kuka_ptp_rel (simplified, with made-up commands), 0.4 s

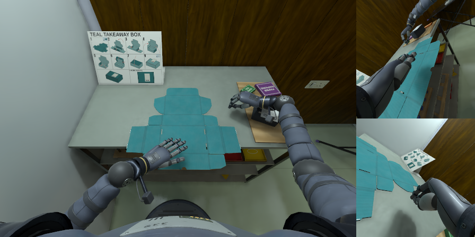R joints 31 31 -9 57 96 -68 -82, 624 -286 854, 26 41 -87, 47 74 49, 0, tips 15 54 120, 23 55 126, 3 48 124, -12 51 122, -27 53 109. L joints -14 30 -33 131 23 -48 -8, 332 41 835, 19 -22 -96, -61 73 -29, 30, tips 58 -103 74, 27 -143 97, 4 -153 102, -17 -144 98, -40 -121 87. Torso joints 736. Base. Head 0 54. Camera 123 0 1438, 59 0 -81, 0 -100 0

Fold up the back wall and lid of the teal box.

R: GRIP(0.2)
R: SET_thumb({thumb_x -5.5, thumb_y -32.1, thumb_z 17.2})
R: SET_index({index_x 2.9, index_y 17.5, index_z 8.2})
R: SET_middle({middle_x -1.5, middle_y 9.2, middle_z 4.8})
L: PTP_REL {A1 0.84, A2 -3.58, A3 -0.39, A4 -10.22, A5 -1.51, A6 9.56, A7 -1.46}
L: GRIP(29.3)
